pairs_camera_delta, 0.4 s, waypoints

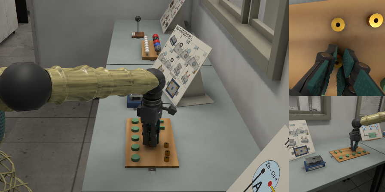R 24 158 1288, -1 90 43, -36 40 -84, 12. Camera 728, 2 -90 -43

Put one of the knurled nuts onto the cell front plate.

position x=+0 y=-16 z=-6 rotation rx=+0.1 ry=-0.5 rz=-0.2 grip=-12
